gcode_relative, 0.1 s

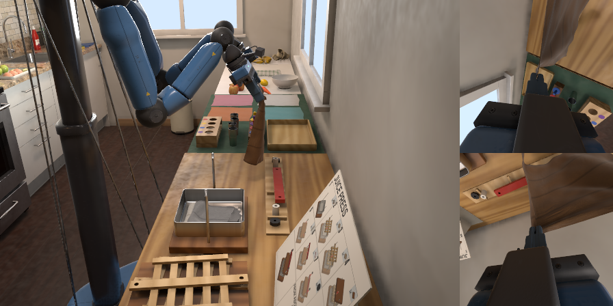R 505 -123 337, 52 -8 -85, 30 95 10, 1. L 545 116 337, 54 -10 -84, -83 15 -54, 2. Base. Camera 232 -1426 709, 12 91 -40, 99 -14 -3

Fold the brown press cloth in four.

T1 G91 G1 X-4.1 Y-1.0 Z-7.9 A-1.1 B2.8 C2.4 S0.2
T2 G91 G1 X-4.5 Y0.0 Z-7.1 A0.7 B1.8 C-0.1 S0.0
